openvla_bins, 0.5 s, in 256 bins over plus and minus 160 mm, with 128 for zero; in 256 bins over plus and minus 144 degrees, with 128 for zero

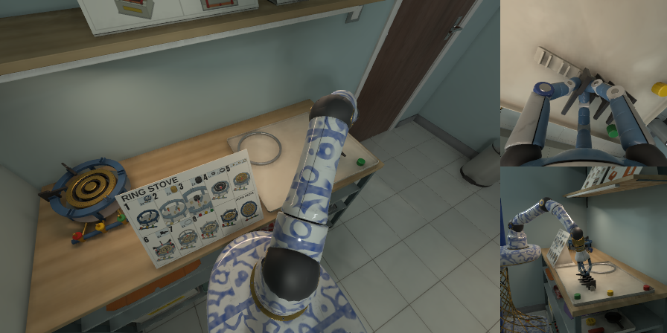R 322 -69 979, -10 46 88, 89 -36 29, 3, tips 0 -13 146, 4 5 145, -7 5 144. Base. Camera 1600, 0 -61 -79

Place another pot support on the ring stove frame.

93 112 116 128 125 122 16 128 128 128 128 128 128 128 128 128 128 128 128
